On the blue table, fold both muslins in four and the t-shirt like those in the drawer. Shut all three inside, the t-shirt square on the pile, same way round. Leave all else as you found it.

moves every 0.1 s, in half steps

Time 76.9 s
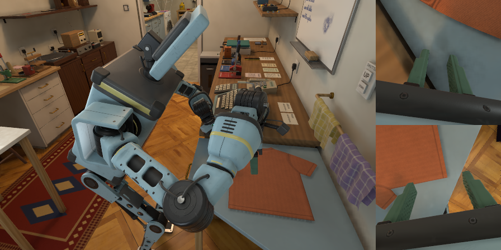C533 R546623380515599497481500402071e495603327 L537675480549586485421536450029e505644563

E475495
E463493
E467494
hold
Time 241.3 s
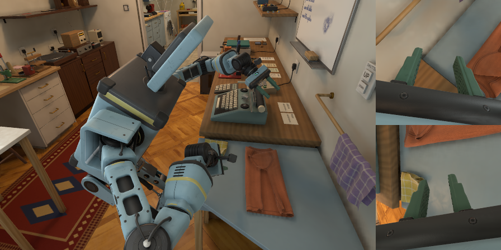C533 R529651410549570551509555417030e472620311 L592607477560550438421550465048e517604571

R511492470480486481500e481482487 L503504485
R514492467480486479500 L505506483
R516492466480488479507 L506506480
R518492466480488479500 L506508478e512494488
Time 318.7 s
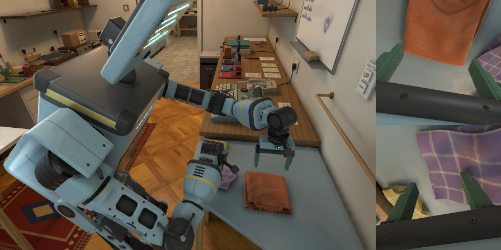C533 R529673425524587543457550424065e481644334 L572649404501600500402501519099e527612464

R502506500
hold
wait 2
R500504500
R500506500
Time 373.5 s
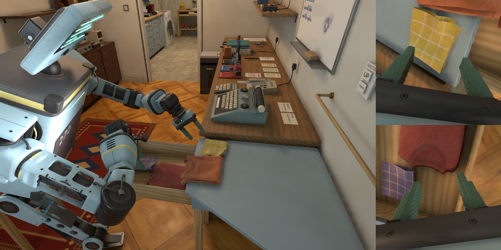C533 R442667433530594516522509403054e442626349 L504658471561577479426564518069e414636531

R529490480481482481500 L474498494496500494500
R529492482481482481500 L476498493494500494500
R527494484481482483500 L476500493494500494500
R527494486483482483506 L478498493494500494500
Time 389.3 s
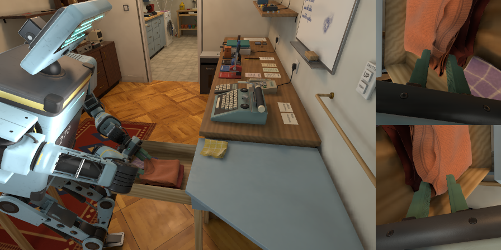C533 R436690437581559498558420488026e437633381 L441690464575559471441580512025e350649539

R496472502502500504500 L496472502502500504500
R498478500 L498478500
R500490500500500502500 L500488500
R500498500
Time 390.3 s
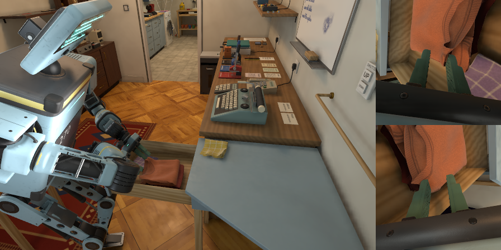C533 R435685437579561499560421488026e438631380 L440685464574561471440579512025e352648540

hold
hold
hold
R500490498e506490502 L490502503
R498480494500500502500e514480503 L480506505
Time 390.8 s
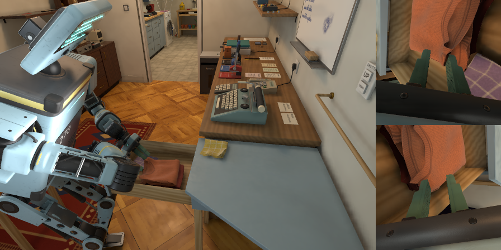C533 R435683437579561499561421488026e439630380 L439685464574561471440579512025e351648540

R499472490502500504500e524462507 L476506506
R497468484502500506500e528452508 L475506508
R498468476500500506500e526450502 L481500511500500502500
R498470470500500506500e524454496 L491494513500500504500
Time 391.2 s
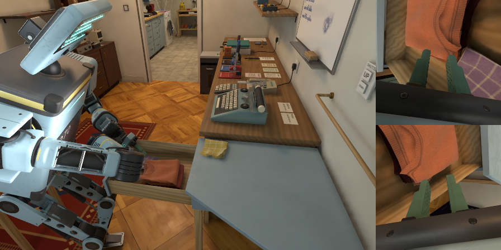C533 R435676433577564500564424488026e444621381 L435686466573561471439578512025e347645542

R498472462502502506500e523458485 L497488516
R497476458e519466479 L499482516502500504500
R497480458500500504500e516474473 L499478518
R497484460500500506507e514480469 L501480520500500504507
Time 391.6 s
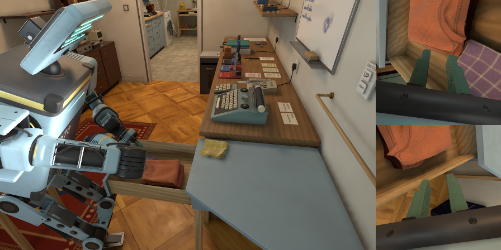C533 R434672424574567500567427487026e449613376 L434682470572564472437577513025e349642547

R498486462 L502482524500500504500
R500488464500500504500 L506480526502500504500
R502490468502500506500 L512482531502500504500
R504490468502500506510 L518482533502500504511
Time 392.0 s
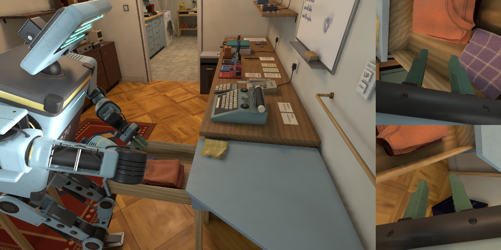C533 R434669416571570500570429486040e451610368 L436677476570566472435574513039e352636553

R504492468 L522480537502500506500
R506494470500500504500 L522480539500500506500
R508494472502502506500 L524480540500500504500
R506496474502502504507e504480470 L526482538502500504507
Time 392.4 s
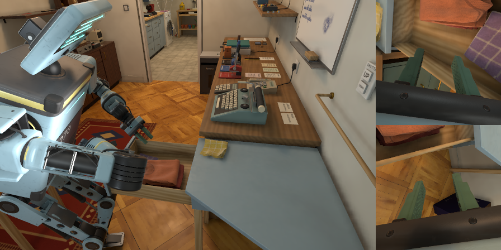C533 R435667409569573501572432485049e452606360 L441673485567569472432572514049e358626560

R505500480500500502500 L522486531
R505500488500500502500 L514490525500500502500
R502500494500500502500 L507496514
L504498504
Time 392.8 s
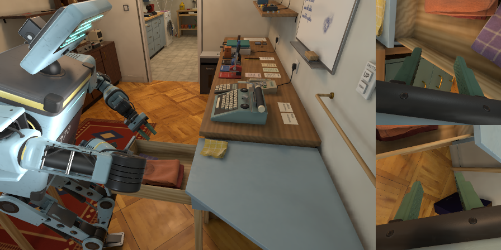C533 R436667407568573501573433485050e452604356 L444671489566570472431571514050e361620564

hold
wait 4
L498500498
hold
hold
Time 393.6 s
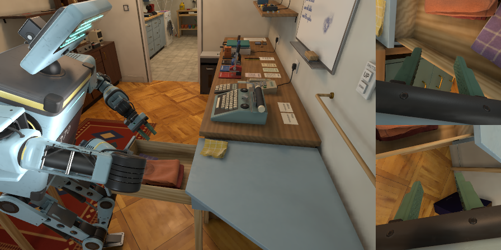C533 R436667407568573501573433486050e452604356 L444671489566570472431571514050e361620564

hold
L507500490502498506500
L511500481505496512506
L518498469507494516500
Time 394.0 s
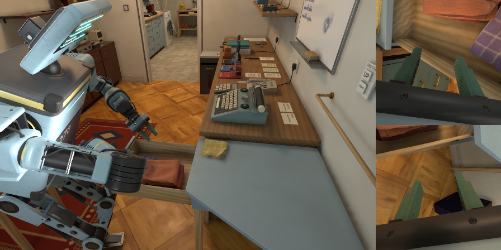C533 R436667407568573501573433486050e452604356 L446671486562574476426566514056e363625562

L521498459509494521500
L523498453510494525500
L525500451510494527510
L525502449512492527500
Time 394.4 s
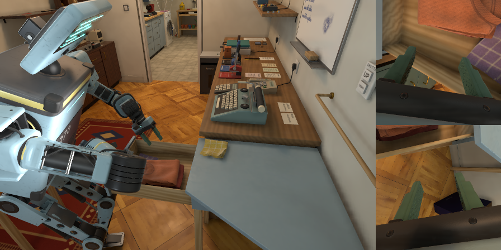C533 R436667407568573501573433486050e452604356 L451671476548586485415550514066e379641548

L523502449512492527500
L523502447510494527500
L523504447510494527500
L524512443508494529500
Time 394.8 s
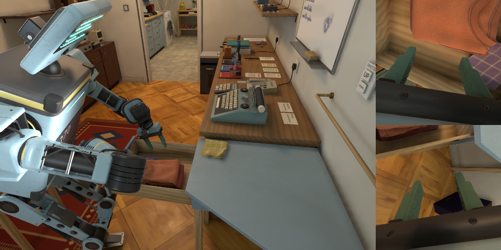C533 R436667407568573501573433486050e452604356 L456672464530595494406530513066e399648529

L524520437506494528500e573500424
L524528435504496528500e574484438
L522536443504496528500e567474450
L514542461504496526500e550476463
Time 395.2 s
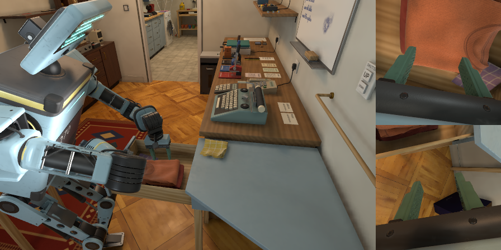C533 R436667407568573501573433486050e452604356 L461678452511599498401511511066e414646514

L509546477503496522500e534482476
L507552490501498512500e511496489
L504554498500500504503
L500548500
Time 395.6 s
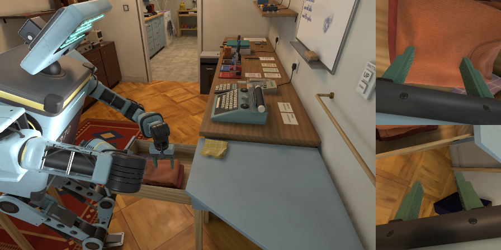C533 R436667407568573501573433486050e452604356 L462690449499600500400499509069e418644511

L500538500
L500520500
L500506500
hold
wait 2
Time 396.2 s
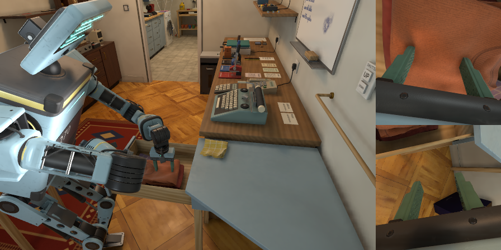C533 R436667407568573501573433486050e452604356 L462694449500600500400500509069e417646510

L500504500
L500506500
hold
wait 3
L500504500
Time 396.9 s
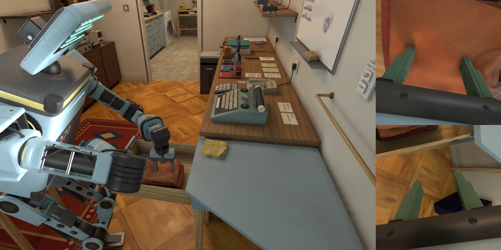C533 R436667407568573501573433486050e452604356 L462695449500600500400500509069e416646510

L500506500
hold
hold
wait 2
L500504500
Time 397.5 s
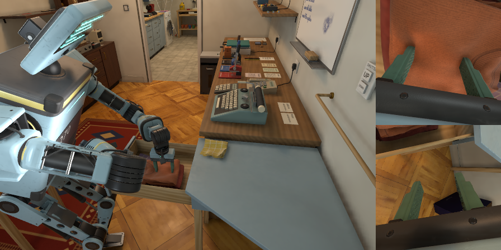C533 R436667407568573501573433486050e452604356 L462696449500600500400500509069e416646510

L500506500
hold
hold
L500506500
L500508500
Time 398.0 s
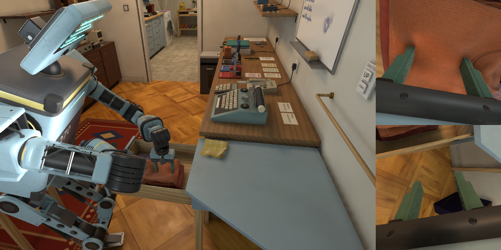C533 R436667407568573501573433486050e452604356 L462696449500600500400500509069e416646510

hold
hold
L500502500
L502500500
L506502500
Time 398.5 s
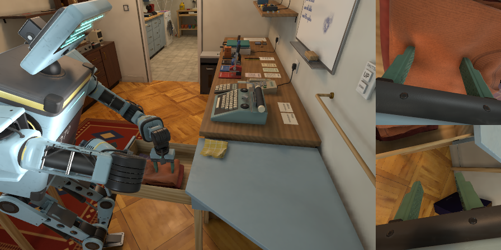C533 R436667407568573501573433486050e452604356 L462696449500600500400500509069e416646510

L508502499
L512502497
L514502497
L514500497
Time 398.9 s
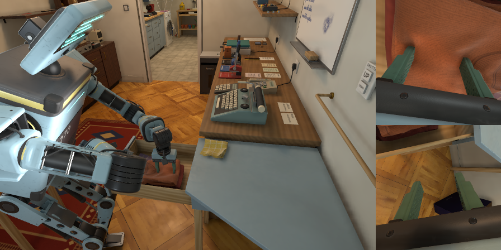C533 R436667407568573501573433486050e452604356 L464696448499600500400499509069e417645509

L512500499
L508502499
hold
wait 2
L502504500
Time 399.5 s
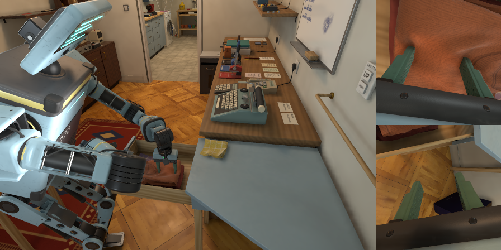C533 R436667407568573501573433486050e452604356 L466696448499600500400499509069e418645508

L502506500
L502506500
L502508500
hold
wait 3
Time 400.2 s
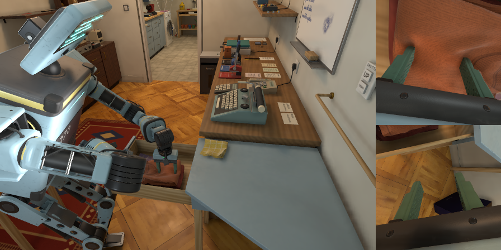C533 R436667407568573501573433486050e452604356 L466697448499600500400499509069e418645508

L506506500
L508506499
L510506497
L512506497
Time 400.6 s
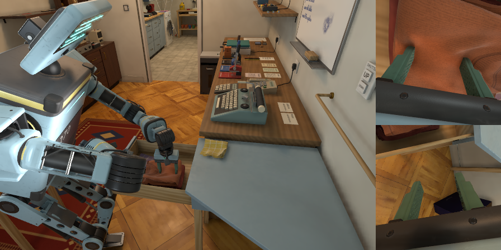C533 R436667407568573501573433486050e452604356 L467697448499600500400499509069e419645507

L512506497
L510506497
L506506498
hold
hold
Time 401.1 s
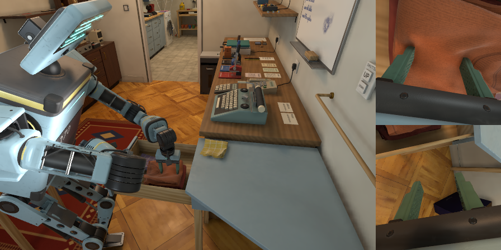C533 R436667407568573501573433486050e452604356 L468697447499600500400499509069e420644506

L500488500
L500468500
L500448500
L502434504500500496500
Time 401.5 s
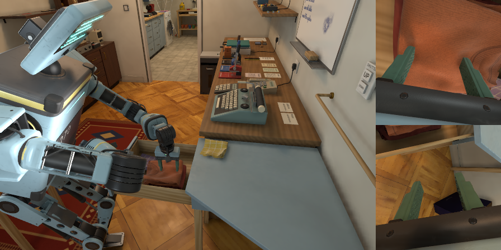C533 R436667407568573501573433486050e452604356 L468690447500600500400500509069e421643507

L511426515499504490500
L524422528497508482500
L537424542495510478500
L547430553496510476500
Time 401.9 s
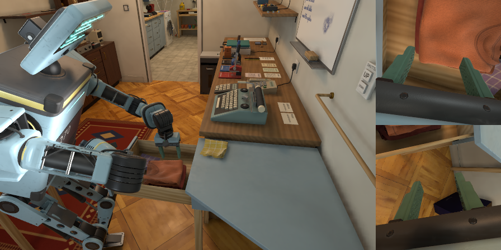C533 R436667407568573501573433486050e452604356 L473673453512599498402512514069e423638515

L553448549498508476500
L558464542497508478500
L560478534497508482500
L566486528497506484500
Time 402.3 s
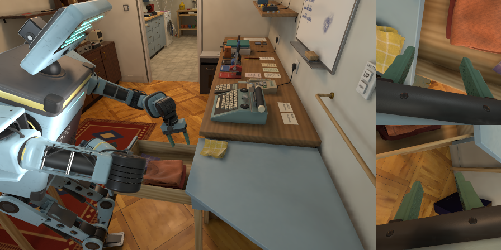C533 R436667407568573501573433486050e452604356 L486664463528596494406529520069e423633523

L573490523497506486500
L581492521497506486500
L589494518495506484500
L593494516495506484500
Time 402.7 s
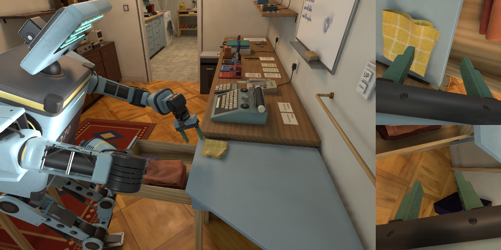C533 R436667407568573501573433486050e452604356 L504662467538592489411540523069e426629523

L594494510497506486500
L590496506497504488500
L576498503499504490500
L556498499499502492500
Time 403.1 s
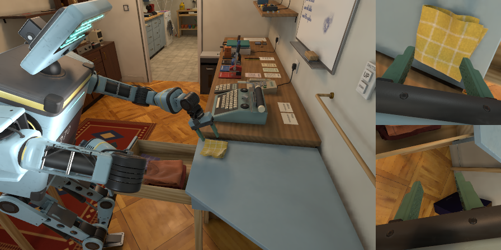C533 R436667407568573501573433486050e452604356 L523661469546588486416548525069e432625516

L528500498498500494500
L508500499
hold
hold
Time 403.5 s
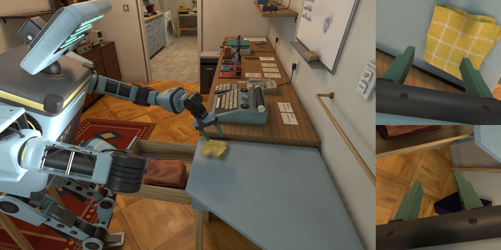C533 R436667407568573501573433486050e452604356 L527661469548587485417550525069e434624514

R500500506496496502500
R497502514492490505500
R497502522488486507500
R498502526486484507500
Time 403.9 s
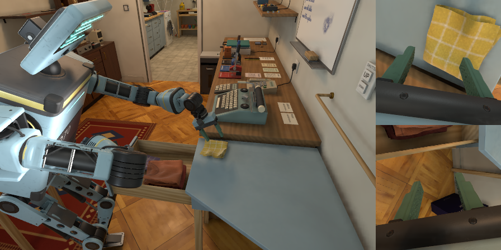C533 R435668410565576500576435496050e453602359 L527661469548587485417550525069e433624514

R498502530483480509500
R496504532481478511500
R494504532479478511500
R496504532479478511507
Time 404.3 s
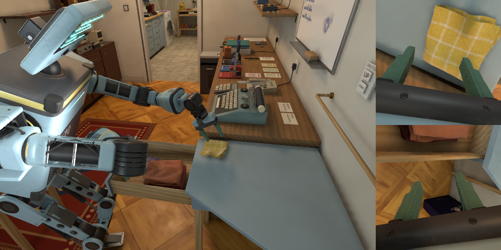C533 R435668417558581499580443518051e454599365 L527661469548587485417550525069e433624514

R496506532481478511500
R496506532481478509500
R496506530481480509500
R496506528481480511500e498482534
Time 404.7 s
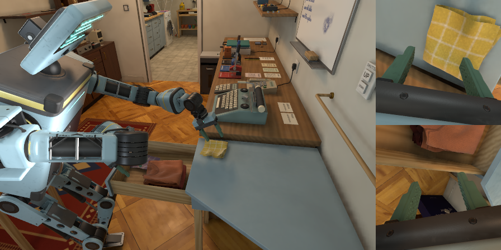C533 R434670424552585495579453539057e454596373 L527661469548587485417550525069e433624514

R494506530481478511500
R494506530481478511500
R496506528483478509500
R496506528485476509500
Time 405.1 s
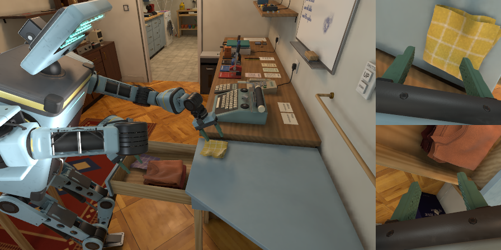C533 R433671431546588492574466558057e453593380 L527661469548587485417550525069e434624514

R494508532487474509500
R494510534489472509500
R492510536490472507500
R492510536490472507506
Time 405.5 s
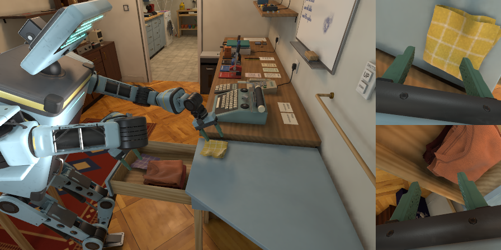C533 R431673438542591493562477575057e452592386 L527661469548587485417550525069e434624514

R492514536490472507500
R492516534492472507500
R492518532491472509500
R492520530489472509500e491516517
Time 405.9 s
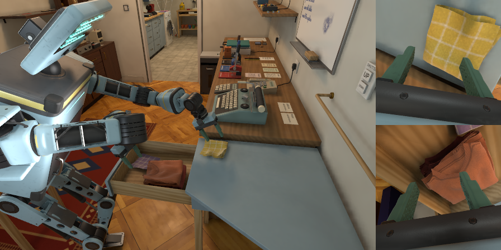C533 R430677446537593494545487588063e450593391 L527661469548587485417550525069e434624514

R494522526490472507500e491530509
R493524522492472507500e492532507
R495526518492474507500e494530504
R497530512492474507500e494536496
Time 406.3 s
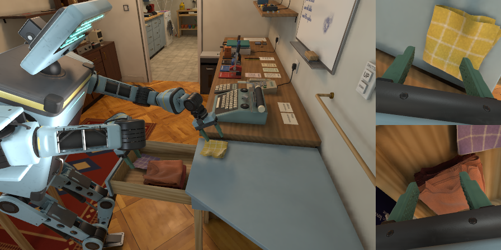C533 R428683450532594494526497596063e448599393 L526661469548587485417550525069e433624514

R498540506494482506500e491550489
R500552500496490504500e487558489
R502566500e483570485
R504576500500500500503e477574485
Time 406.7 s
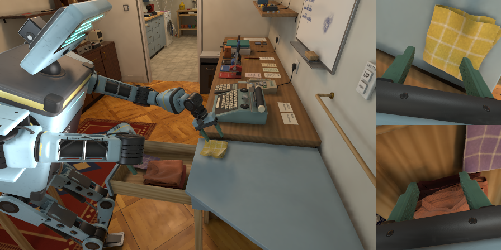C533 R428696451530595494519500598063e445612391 L526661469548587485417550525069e433624514

R504568498e479556491
R502550498e482540493
R500528500e490526493
hold
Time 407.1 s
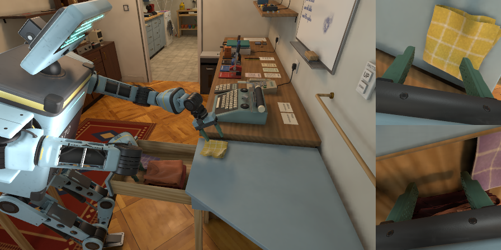C533 R429705450530595494520500598066e441622389 L526661469548587485417550525069e433624514

hold
R500498500
hold
hold
R504500500
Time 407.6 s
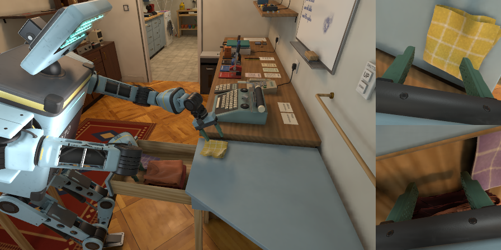C533 R429705450530595494520500598066e441622389 L527661469548587485417550525069e434624514

R508500499
R514500497
R520500497
R522500495
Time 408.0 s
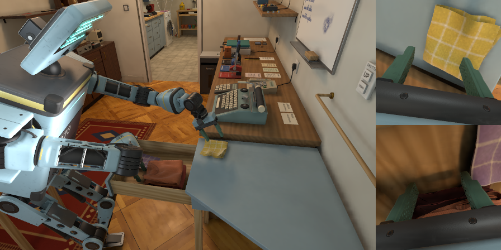C533 R433705450530595494520500598066e442621388 L527661469548587485417550525069e434624514

R522500495
R520500495
R520500497
R520500497
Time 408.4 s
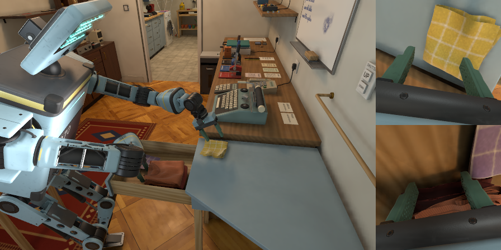C533 R437705449530595494520500598066e443620386 L526661469548587485417550525069e433624514

R520500495
R516500495
R510500497
R506500500
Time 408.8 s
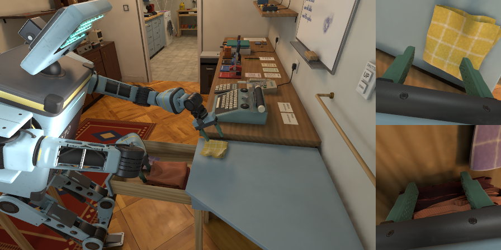C533 R440705448530595494520500598066e444620385 L527661469548587485417550525069e433624514

R502500500
hold
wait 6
R502500500
R506500498
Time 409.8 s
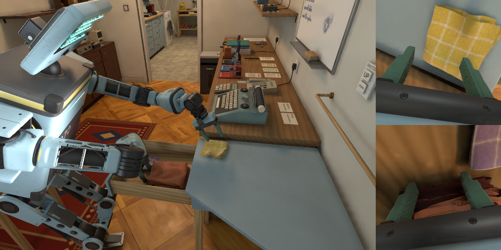C533 R440705448530595494520500598066e444620385 L527661469548587485417550525069e434624514

R510500497
R508500497
R504500498
R502500500
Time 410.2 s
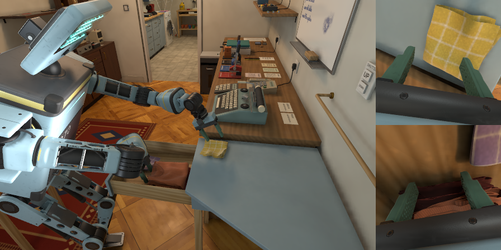C533 R442705448530595494520500598066e444619384 L526661469548587485417550525069e434624514

hold
hold
R482496503
R466490506
R464476506
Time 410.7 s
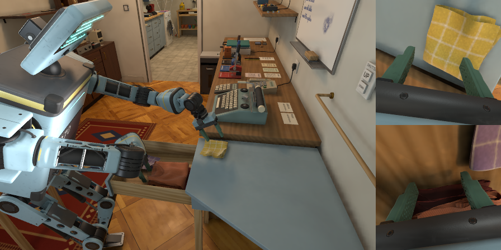C533 R438704448530595494520500598066e444620385 L527661469548587485417550525069e434624514

R472460502
R482434495
R489414487e523452487
R493418482500502500500e523450483
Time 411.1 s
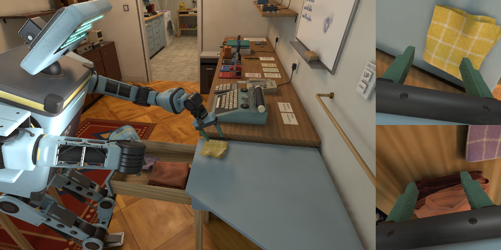C533 R434692448530595494520500598066e447613384 L527661469548587485417550525069e433624514

R496430476502506500500
R498440460504512502500
R501448444504516502500
R504456428504516502500
